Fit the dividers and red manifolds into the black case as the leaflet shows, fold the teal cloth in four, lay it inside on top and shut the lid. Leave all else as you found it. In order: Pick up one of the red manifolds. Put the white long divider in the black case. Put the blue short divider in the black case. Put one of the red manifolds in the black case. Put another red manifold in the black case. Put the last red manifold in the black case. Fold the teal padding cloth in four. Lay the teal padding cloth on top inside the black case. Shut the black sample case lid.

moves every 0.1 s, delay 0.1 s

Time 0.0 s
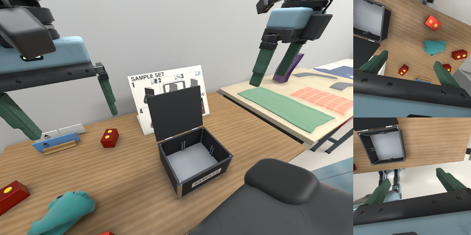C538 R555531326501600500584500554110e617496284 L454540295499600500416500445110e407500235 E467538

hold
E510501
E536503
E569505
E597507
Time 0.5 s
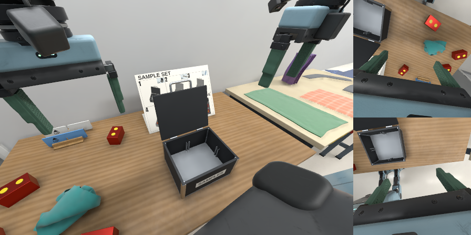C539 R563530321501600500588500547110e621496275 L460540299499600500412500452110e408500243 E472539

E608508
E599508
E570506
hold
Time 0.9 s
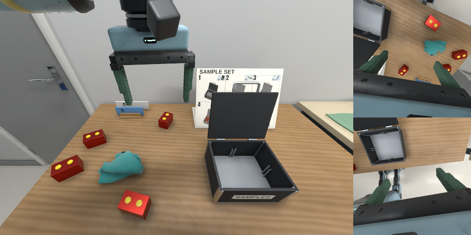C541 R596530286500600500600500505110e629495219 L493539309500600501400500494110e422499280 E497541

hold
hold
hold
hold
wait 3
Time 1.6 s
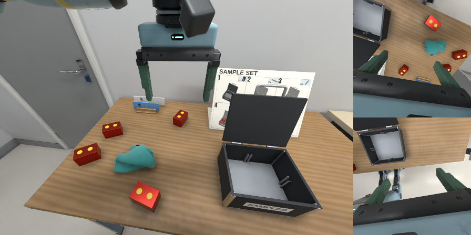C541 R601530277500600500600500496110e627495208 L500539309500600501400500503110e427499287 E502541

R501500499
R504501499500502501500
R506503498501503502500
R508504497501503503500
R509504496501504504500e507511492
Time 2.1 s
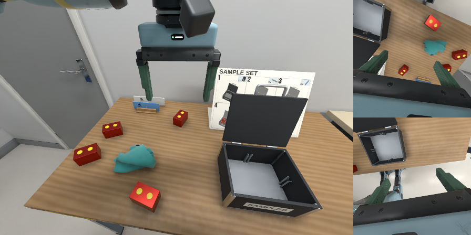C541 R603530277498600501600502494110e629497207 L500539309500600501400500503110e427499287 E502541

R511505496502505504500e507513491
R511507496502505505500e509517492
R512510496501506506500e511520493
R512511497501506506500
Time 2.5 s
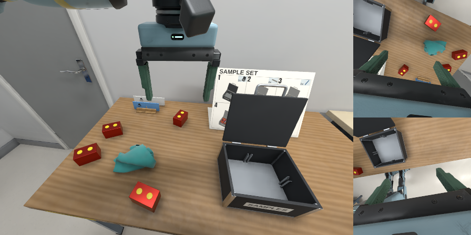C541 R607533275491600503599510486110e633503203 L500539309500600501400500503110e427499287 E502541

R511513498501505507500
R509515499501505507500
R507516500501505508500e511529499
R504517502500504508500e512531503
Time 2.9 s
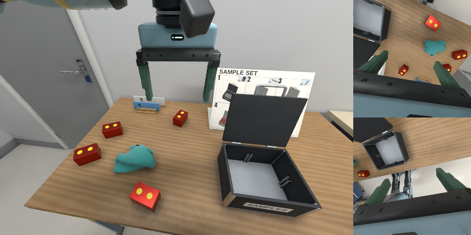C541 R612539274480598506595521478110e638514201 L500539309500600501400500503110e427499287 E502541

R502518505500503508500e511531508
R498519508499502508500e510531511
R494519510499500507500e508529516
R491517512499499506500e507528519
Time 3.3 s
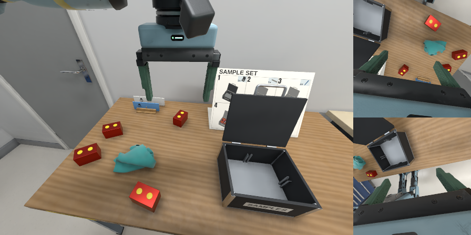C541 R612547277468595507591532474110e642528204 L500539309500600501400500503110e427499287 E502541

R487516514499498505500e506528523
R484514516498498504500e504524527
R481512517498497503500
R479510518498495502500e501517531
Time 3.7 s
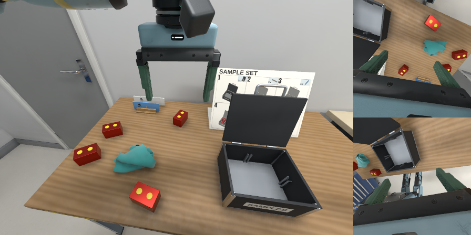C541 R606554283461592504589539476110e645539214 L500539309500600501400500503110e427499287 E502541

R476507517499495500500e498511533 Le499497499
R475504517499495498500e496505533 Le500500499
R474502516499494497500e495500534
R474499516499494496500e493496534
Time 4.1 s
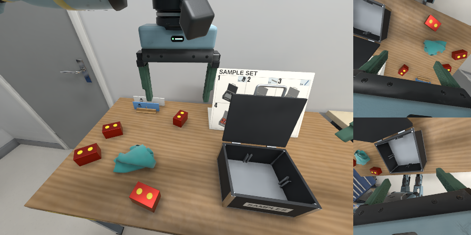C541 R595557290462592498591537482110e644545229 L500539309499600500400499503110e427498287 E502541

R475498514500495494500e491494533
R476497512500496493500e491490529
R478496511501496493500e490486526
R480495510501496492500e490484525
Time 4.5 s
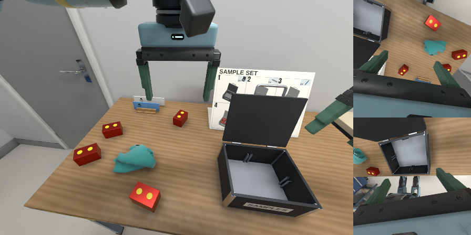C541 R585556296471596495595529489110e640542243 L500539309500600501400500503110e427498286 E502541

R482495509501496491500e488483522 Le499501500
R484494507502497491500e488482519
R486493506502498492500e490482514
R488494505502499492500e490484513
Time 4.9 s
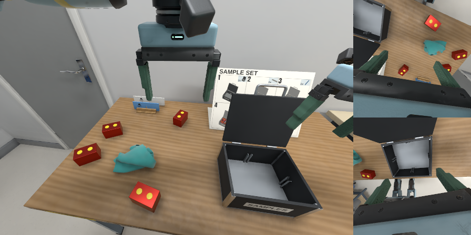C541 R577554300484599496599516495110e635534253 L500539309500600501400500503110e427498286 E502541

R490495505502499493500e490484511
R492495504502499493500e490485510
R494495503502500494500e492487507
R495497501501500495500e493488505
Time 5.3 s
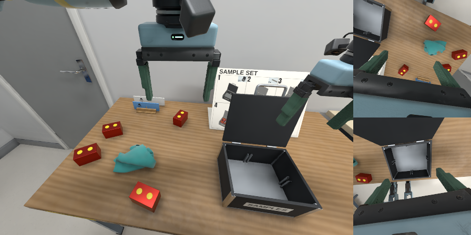C541 R573551302495600499600505496110e631527258 L500539309500600501400500503110e427498286 E502541

R497498501501500497500
R498498501501499498500
hold
hold
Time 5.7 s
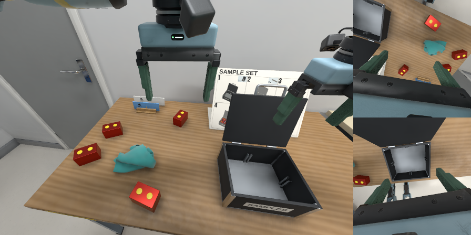C541 R571550303500600500600500497110e628524259 L500539309500600501400500503110e427498286 E502541

R478508498503512505500 L483500500502500488500
R456517495506524509500 L465499500504500478489
R446520492502528504500e486492516 L453499500505500479500
R449520491497528499492 L452499500504500486482
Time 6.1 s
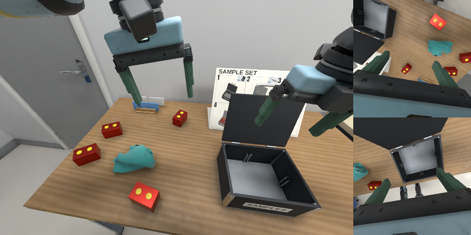C541 R559555301493600506596508474110e627524261 L490539309520598505402520503099e411502285 E502541

R453521491495528498500 L454499500504499494500
R454521491495528498480 L455500500504499499500
R453520491497527498500e461488528 L454499500503500501500e465510477
R451520491499527498500e460488525 L451500500503499502500e467509475
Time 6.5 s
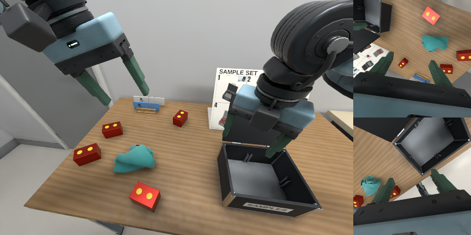C541 R538564297499600501577501437085e614519274 L470538309528595511404528504085e387511277 E502541

R451520491499528500500e458491523 L451500499504499502500e469512475
R452520492500528501500e457493521 L452500499504500502500e472513475
R452521492500528501500e454495519 L452499500503499503500
R451520492500528501500e452495516 L452499500503499503500
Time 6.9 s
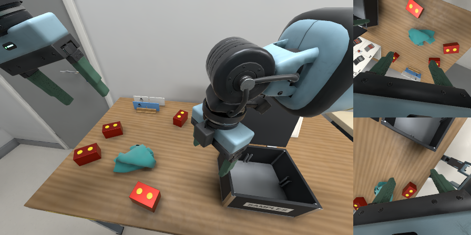C541 R517573294501600500545500411085e595515284 L448538309526595516403525505085e374516266 E502541

R451520492500528501500 L452500500504499503500
R451520492501528500500 L455500500504499503500
R451520492500528500500 L472500499
R451520492500528501500 L491500500
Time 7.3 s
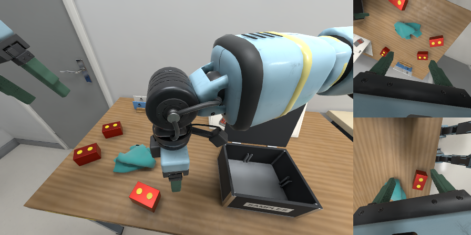C541 R495582290501600500504500400085e573513291 L429538309522595522402521505085e364522255 E502541

R452520492501528501500 L500500501500500501500
R456519493501526501500
R472512496500516501500
R490503499
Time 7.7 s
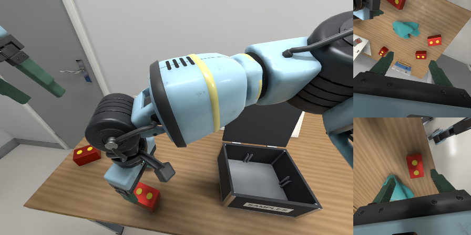C541 R475590286501600500466500406085e551515291 L428538309521595522402521505085e364523254 E502541

hold
hold
R500500500
hold
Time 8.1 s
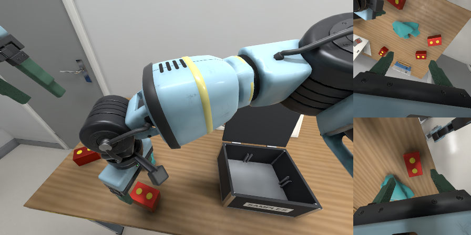C541 R474590287500600500464500407085e548516291 L428538309521595522402520505085e363523254 E502541

hold
hold
R500500500
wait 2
R501519497500501500492e496504501
R502536495501501500489
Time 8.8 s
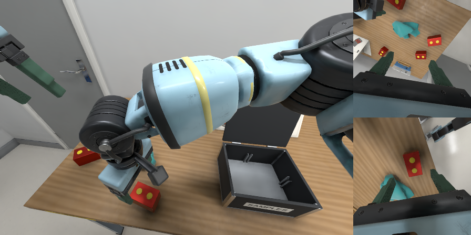C541 R474590286500600500464500407085e548516291 L428538309521595522402521505085e364523254 E502541

R501539496
R501533498
R500528498
R500523499
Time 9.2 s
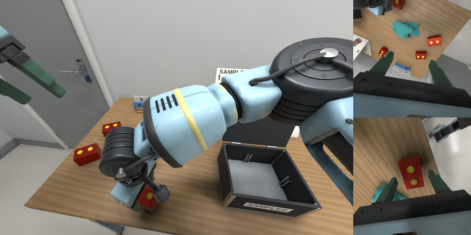C541 R475608285500600501463501407074e545522293 L428538309521595522402521505085e364523254 E502541

R500513501
R500504500
hold
R500500500500500500460
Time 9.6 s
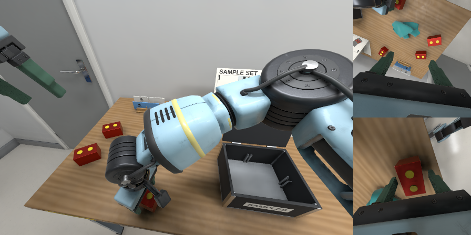C541 R475613285500600501464501407074e544526294 L428538309521595522402521505085e364523254 E502541

R500500500500500500460
R500500500500500500460
R500500500500500500460
R500500500500500500490
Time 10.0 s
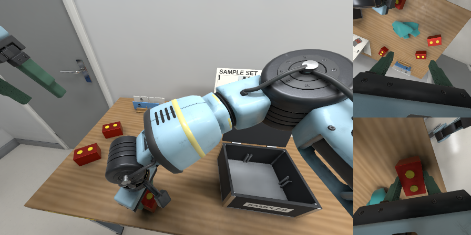C541 R475613285500600501464501407050e544526294 L428538309521595522402521505085e364523254 E502541

R500500500500500500490
R500500500500500500490
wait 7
R501500501
hold
hold
hold
R500477500
R501456500
R509451501
R519458502
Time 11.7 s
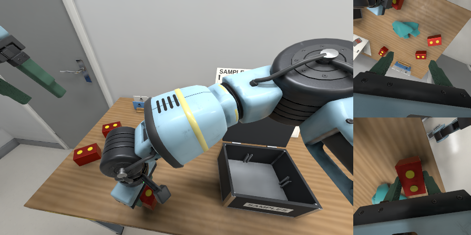C541 R475603285500600501463501407050e547521293 L428538309521595522402521505085e364523254 E502541

R533468506e535481496
R544477508e547483495
R549481509e552489494
R549481508e551491491
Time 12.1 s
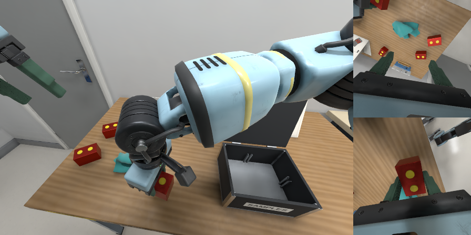C541 R488589287500600501463501407050e562513291 L428538309521595522402521505085e364523254 E502541

R548482508e550493488
R548482508e550496485
R549481509e550497481
R549481509e548498478
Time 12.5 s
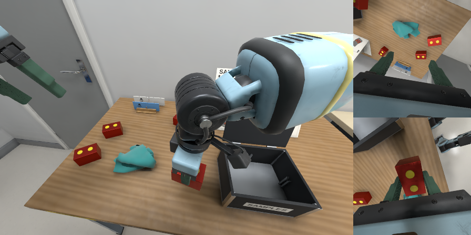C541 R510582291500600501463501407050e585510286 L428538309521595522402521505085e364523254 E502541

R549481509e547501476
R549482508e544505475
R549481508e542505472
R548481509e538505471
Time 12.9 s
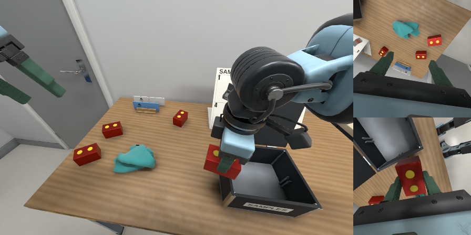C541 R532574294500600500463500407050e606511276 L428538309521595522402521505085e364523254 E502541

R549481509e535507470
R549481509e531509471
R548481510501500501500e529511470
R548480510502500502500e527511469
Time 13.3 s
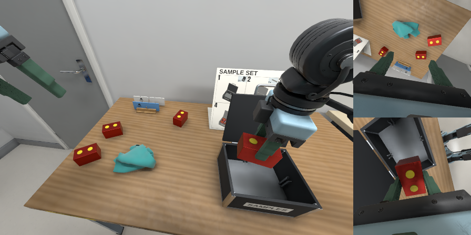C541 R553566298500600500463500407050e622514263 L428538309521595522402521505085e363523254 E502541

R548481510503500502500e525513470
R545482509504500502500e521513472
R528489506503500502500e512509483
R509495503e504503494
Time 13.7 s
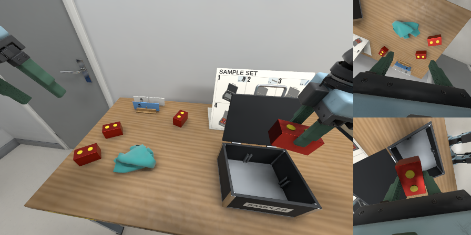C541 R574559302496600504464503407050e632520250 L428538309521595522402521505085e363523254 E502541

hold
hold
hold
hold
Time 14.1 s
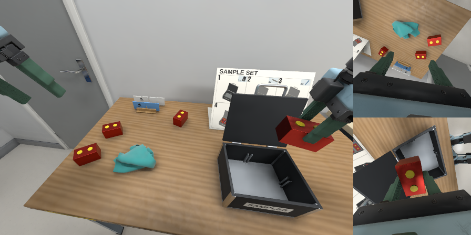C541 R576558302495600505464503407050e634520248 L428538309521595522402521505085e364523254 E502541

B500501497
B500502490
B500505479
B500507468
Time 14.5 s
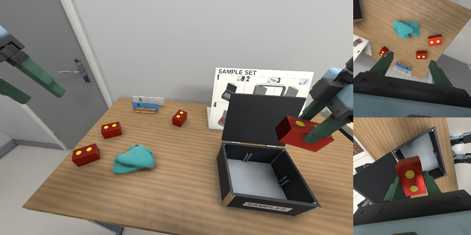C541 R576558302495600506464503407050e633520248 L428538309521595522402521505085e364523254 E502541

B499510457
B499512448
B500514440
B500515433
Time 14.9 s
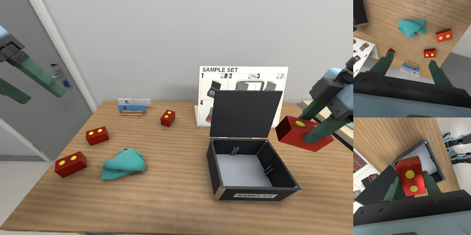C541 R576558302495600506464503407050e633520248 L428538309521595522402520505085e363523254 E502541

B500516428
B500517425
B500518423
B500518423
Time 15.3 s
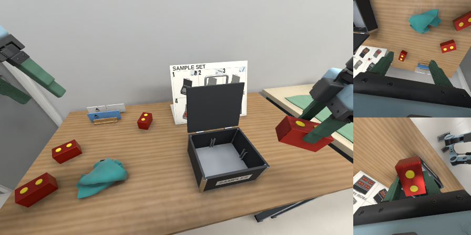C541 R576558302495600506464503407050e633520248 L428538309521595522402520505085e363523254 E502541

B500517424
B499517427
B499516431
B500514437
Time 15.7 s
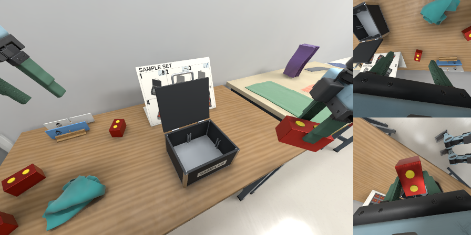C541 R576558302495600506464503407050e633520248 L428538309521595521402521505085e364523254 E502541

B500512445
B500510454
B500508464
B500506475
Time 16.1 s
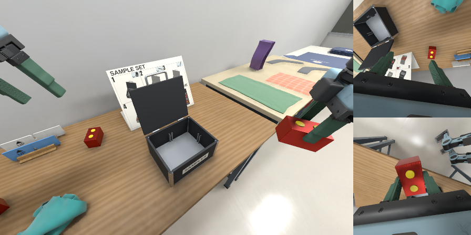C541 R576558302495600506464503407050e634520246 L428538309521595521402521505085e364523256 E502541

B499504486
hold
hold
hold
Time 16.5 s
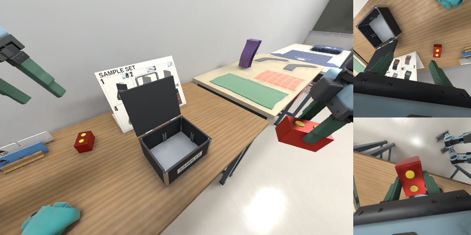C541 R576558302495600506464503407050e634520248 L428538309521595522402521505085e364523254 E502541

hold
hold
hold
E506501
E527507
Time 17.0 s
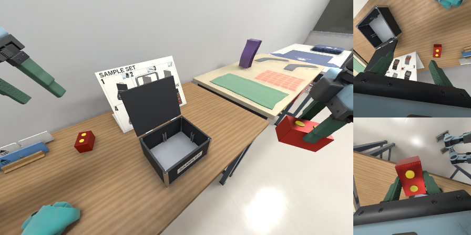C541 R576558302495600506464503407050e633520248 L428538309521595522402521505085e364523254 E502541

E558515
E588523
E605528
E602527
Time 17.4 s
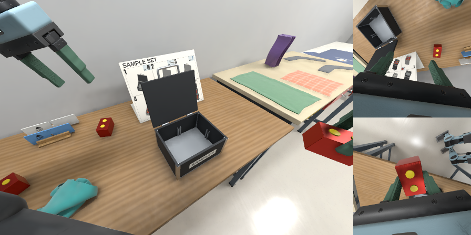C543 R586557291496600506451503413050e635520229 L440537319524595518404521519085e368522273 E510543

E579521
hold
hold
hold
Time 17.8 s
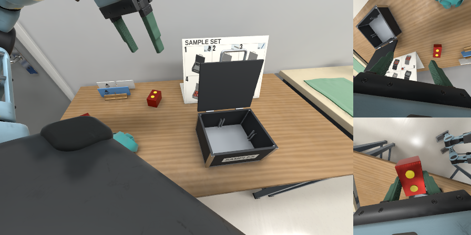C550 R603555251499600507419503441050e622517174 L482535336529595507420521557085e399520325 E535550

hold
hold
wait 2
L486510514497486503500
L472521529494472505500
